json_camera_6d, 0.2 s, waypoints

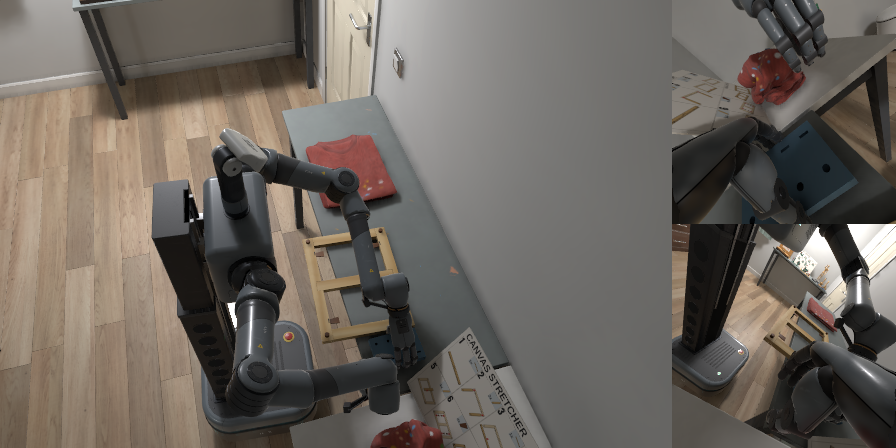R 74 446 1489, -2 60 80, -19 -79 59, 44, tips 17 17 123, 26 77 125, 6 77 124, -15 77 121. L 181 381 1637, -1 61 80, -27 -77 58, 96, tips 16 13 122, 28 -99 125, 6 -100 125, -17 -100 121. Base. Camera 1575, 2 -61 -79
{"right": {"position": [0.074, 0.446, 1.489], "rotation": [-0.981, 0.144, -0.130, -0.194, -0.785, 0.588], "gripper": 0.044, "thumb": [0.017, 0.017, 0.123], "index": [0.026, 0.077, 0.125], "middle": [0.006, 0.077, 0.124], "ring": [-0.015, 0.077, 0.121]}, "left": {"position": [0.181, 0.381, 1.637], "rotation": [-0.963, 0.210, -0.169, -0.269, -0.767, 0.582], "gripper": 0.096, "thumb": [0.016, 0.013, 0.122], "index": [0.028, -0.099, 0.125], "middle": [0.006, -0.100, 0.125], "ring": [-0.017, -0.100, 0.121]}, "base": [0.000, 0.000, 0.000]}

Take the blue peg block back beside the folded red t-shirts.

{"right": {"position": [0.074, 0.445, 1.489], "rotation": [-0.981, 0.145, -0.129, -0.194, -0.784, 0.589], "gripper": 0.044, "thumb": [0.017, 0.017, 0.123], "index": [0.027, 0.077, 0.125], "middle": [0.006, 0.078, 0.125], "ring": [-0.016, 0.078, 0.121]}, "left": {"position": [0.178, 0.351, 1.613], "rotation": [-0.958, 0.223, -0.179, -0.286, -0.764, 0.579], "gripper": 0.080, "thumb": [0.018, -0.034, 0.123], "index": [0.026, -0.073, 0.127], "middle": [0.006, -0.086, 0.125], "ring": [-0.017, -0.094, 0.122]}, "base": [0.000, 0.000, 0.000]}
